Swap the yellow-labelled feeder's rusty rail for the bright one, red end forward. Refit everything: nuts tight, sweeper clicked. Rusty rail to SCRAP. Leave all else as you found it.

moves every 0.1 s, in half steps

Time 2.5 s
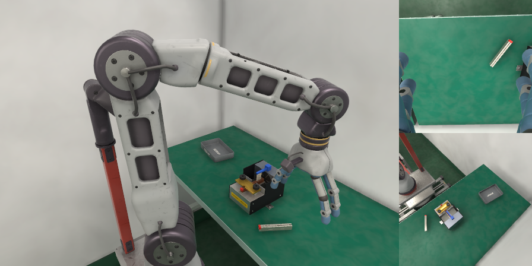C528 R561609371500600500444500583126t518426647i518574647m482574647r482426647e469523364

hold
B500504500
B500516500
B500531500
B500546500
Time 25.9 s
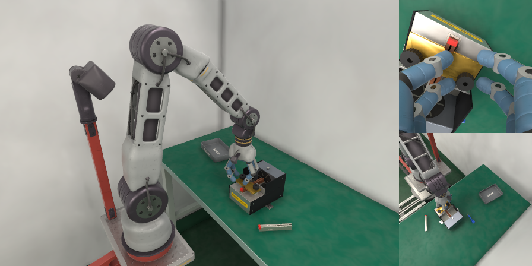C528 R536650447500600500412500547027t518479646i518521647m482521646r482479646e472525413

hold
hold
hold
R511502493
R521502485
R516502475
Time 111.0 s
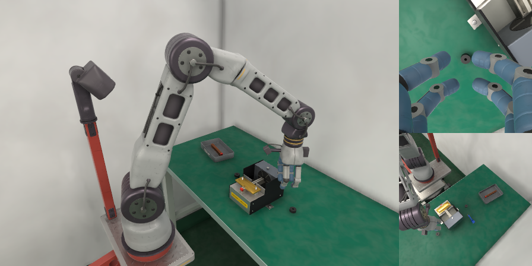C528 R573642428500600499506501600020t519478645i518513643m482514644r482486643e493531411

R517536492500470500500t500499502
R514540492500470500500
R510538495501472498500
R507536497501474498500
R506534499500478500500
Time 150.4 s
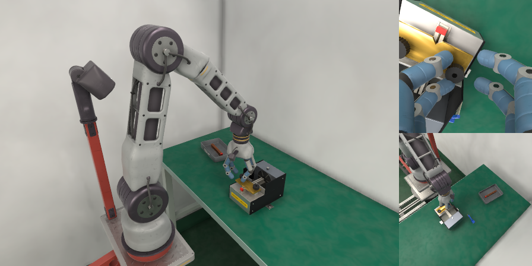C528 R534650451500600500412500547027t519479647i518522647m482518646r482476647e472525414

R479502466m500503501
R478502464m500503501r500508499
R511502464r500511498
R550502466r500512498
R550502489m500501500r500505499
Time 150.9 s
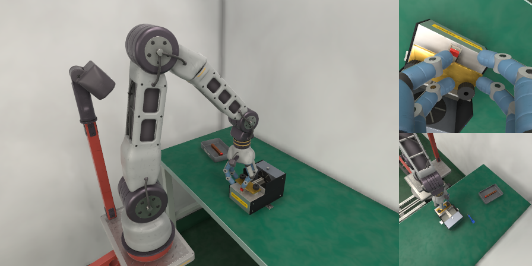C528 R536650443500600501412499547027t519479647i518522647m482521647r482479646e472525411

R524498518r500499500
R521500534m500494499
R524500534m500489498
R489500536m500487497
R450500534m500487497
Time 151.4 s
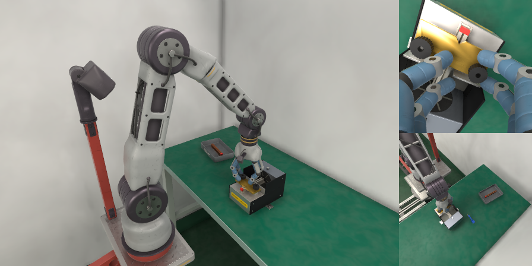C528 R540650449499600500412499547027t519479647i518522647m482523647r482479646e476526414

R450498511m500495499
R474500481m500501501
R479502466m500503501
R478502464m500503501r500508499
R511502464r500512498
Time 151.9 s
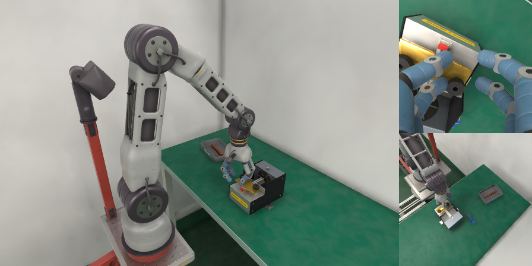C528 R531650446500600501412500547027t519479647i518522647m482520647r482471648e469525411

R550500466r500512498
R550502489r500505499
R524500518r500499500
R521500534m500494498
R524500534m500490498
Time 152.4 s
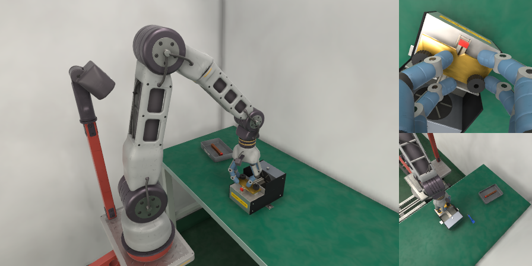C528 R538650445499600501411499547027t519479647i518522647m482530648r482480646e475526413

R489500536m500487497
R450500534m500487497r500499500
R450498511m500495499
R474500481m500501500
R479502466m500503501
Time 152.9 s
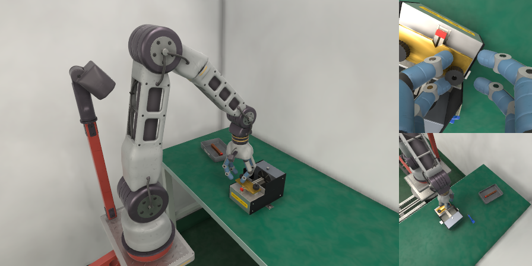C528 R534650450501600501412500547027t519479647i518522647m482518646r482472648e471525413

R476502466m500503501r500508499
R511502464r500512498
R551500464r500513498
R550502489r500506499
R522500518r500499500
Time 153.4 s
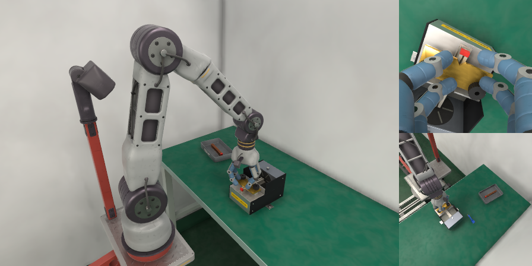C528 R538650442499600501412499547027t519479647i518522647m482527648r482481646e473525411

R497500531
R486500522m500490498
R486500510m500491498
R492500505
Rm500499500
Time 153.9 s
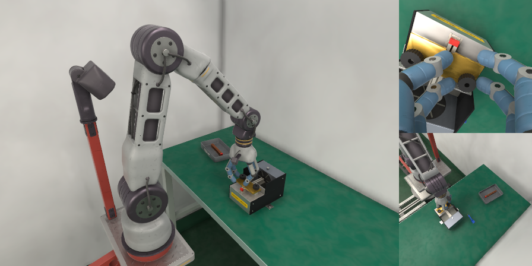C528 R536651447500600500412500547027t519479647i518522647m482520646r482479647e473525413

Rm500501500
R503500499
R511498493
R521498490m500501500
R528500501
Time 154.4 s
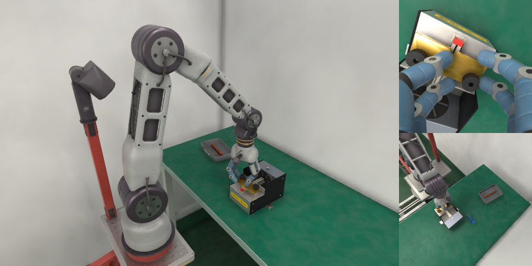C528 R538650446500600501412499547027t519479647i518522647m482526647r482479647e474526413

R525500516m500495499
R490500531m500490499
R450500534m500489498
R450500511m500495499
R475502479m500500499
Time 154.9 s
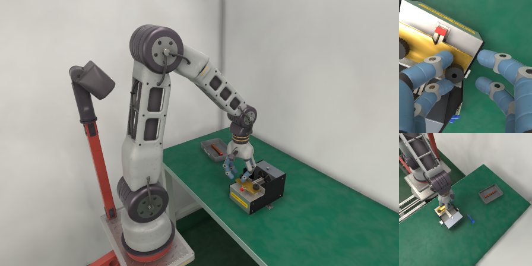C528 R534650451501600500412500547027t519479647i518522647m482520646r482475647e472525414

R479502466m500502500
R476502466r500509499
R511502464r500512498
R550500466r500513497
R551502490r500505499
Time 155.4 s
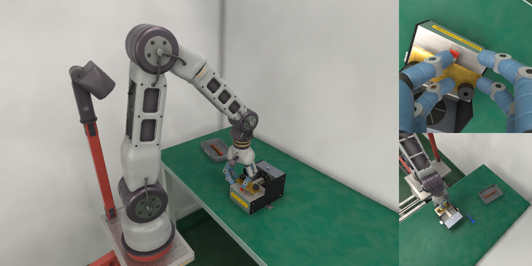C528 R536650442500600501412499547027t519479647i518522647m482521646r482480646e471525411

R526500519r500499500
R522500533m500494499r500497501
R522500533m500490499
R489500536m500487498
R449500536m500486498
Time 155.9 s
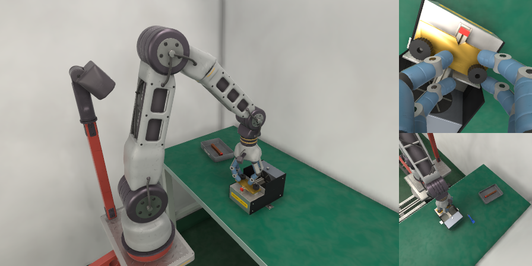C528 R539651449499600500412499547027t519479647i518522647m482524647r482479647e476526414

R450498511m500495499
R475500479m500501500
R479502466m500503500
R476502466m500503500r500509498
R511502464r500512497
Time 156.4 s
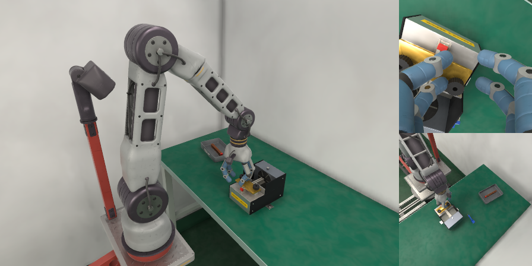C528 R531650446500600501412500547027t519479647i518522647m482521646r482470648e469525411

R551500464r500513497
R550502489r500505499
R525500521r500499500
R521500534m500494499r500497501
R522500533m500490499
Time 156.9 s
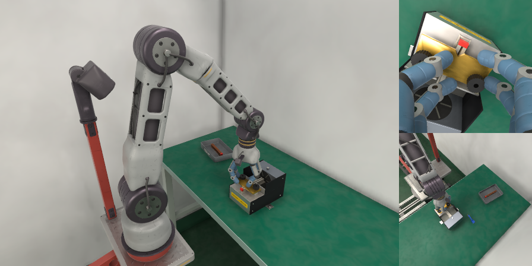C528 R539651445499600500412499547027t519479647i518522647m482530648r482480646e475526413

R487500535m500487498
R450500534m500487497
R450498511m500495499
R477500481m500501500
R479502466m500503501
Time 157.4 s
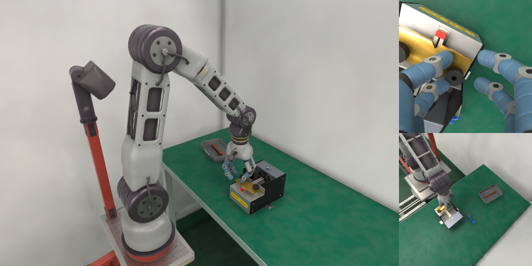C528 R533650449501600501412500547027t519479647i518522647m482518646r482471648e471525413

R476502466r500509498
R511502464r500512498
R550502466m500501500r500513497
R550502489r500505499
R526498519r500499500
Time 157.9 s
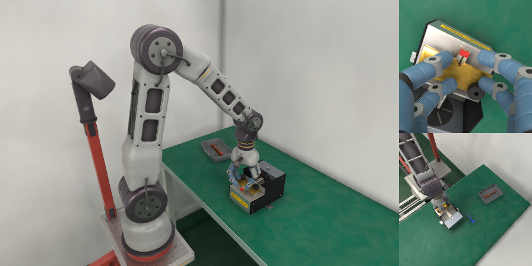C528 R537651442499600501412499547027t519479647i518522647m482527648r482482646e473525412

R521500534r500497501
R524500534m500490498
R489500536m500487498
R450500534m500487497r500499500
R449498510m500495499
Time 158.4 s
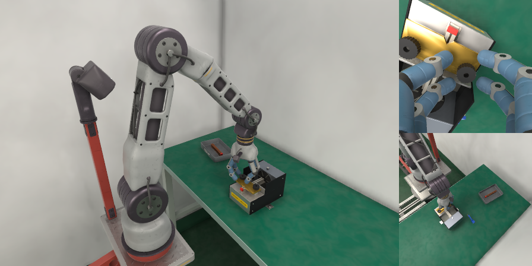C528 R536651451500600500412500547027t519479647i518522647m482520646r482479647e474526414

R478500482m500501500
R502502471m500503501
R515502476r500509498
R515502488r500508498
R508500495m500501500r500504499
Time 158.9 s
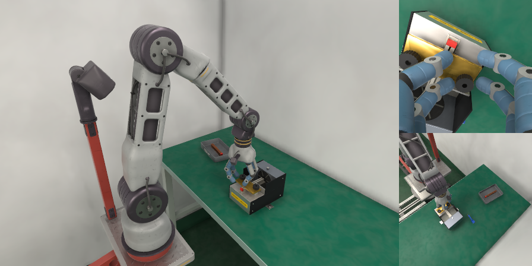C528 R535651446500600501412499547027t519479647i518522647m482521647r482479646e473525413

Rr500500501
Rr500499501
R503500499
R512500496
R521498492
R529498502
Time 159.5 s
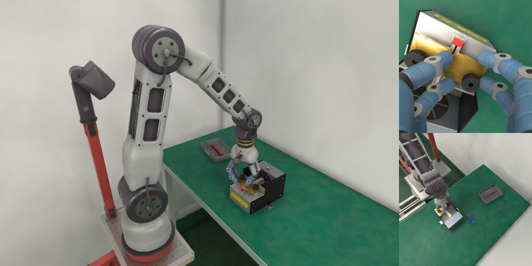C528 R538651446500600501412499547027t519479647i518522647m482526647r482479647e474526413

R525500516
R490502531m500490498
R450500534m500489498
R450500511498500499500m500495499
R475500479m500499500
